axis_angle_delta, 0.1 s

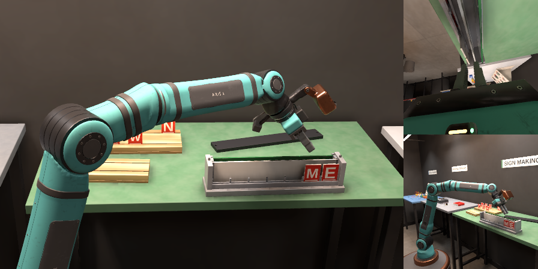R 291 -822 141, -14 -61 -78, 97 -23 0, 15. Base. Camera -909 -56 826, 85 -32 -43, -33 -94 3

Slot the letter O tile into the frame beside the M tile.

position: 4.6 4.2 0.4; rotation: 0.15 0.36 -0.92 0.3; gripper: 2.2
base: 0.0 0.0 0.0
